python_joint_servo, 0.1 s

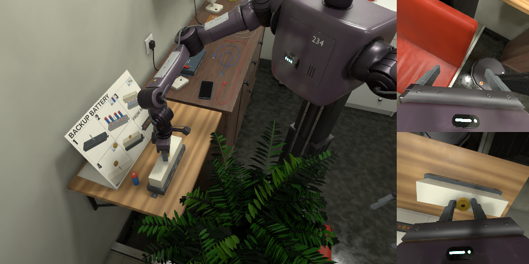R joints 55 36 -71 72 -78 -25 152, 512 -222 965, 0 0 -100, 57 82 0, 41. L joints -26 117 -90 120 56 15 -116, 138 446 1060, 49 -28 -83, -47 -88 3, 110. Torso joints 945. Base. Camera 816 441 1879, -39 -55 -74, -83 57 1
right.servo_j([0.961, 0.635, -1.234, 1.254, -1.355, -0.438, 2.660])
right.gripper.move(0.041)
left.servo_j([-0.459, 2.050, -1.574, 2.101, 0.985, 0.260, -2.020])
left.gripper.move(0.110)
torso.move(0.945)
base.move(0.000, 0.000, 0.000)

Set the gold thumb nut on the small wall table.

right.servo_j([0.961, 0.635, -1.234, 1.254, -1.355, -0.438, 2.659])
right.gripper.move(0.001)
